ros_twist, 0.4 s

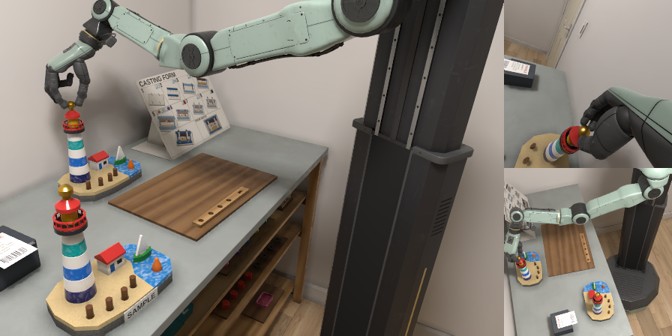R 489 -658 275, 1 0 -100, 99 -14 1, 19, tips 19 36 148, 31 74 150, 8 74 150, -13 48 79. Base. Camera 692 549 634, -51 -74 -43, -84 54 6

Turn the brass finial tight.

twist: {linear: {x: 0.001, y: 0.001, z: -0.001}, angular: {x: 0.00, y: 0.01, z: -1.10}}
gripper: {position: 0.001}
thumb: {thumb_x: 0.006, thumb_y: 0.039, thumb_z: -0.014}
index: {index_x: -0.003, index_y: -0.023, index_z: -0.007}
middle: {middle_x: 0.001, middle_y: -0.018, middle_z: -0.008}
ring: {ring_x: 0.000, ring_y: 0.000, ring_z: -0.010}
cmd_vel: {linear: {x: 0.000, y: 0.000}, angular: {z: 0.000}}
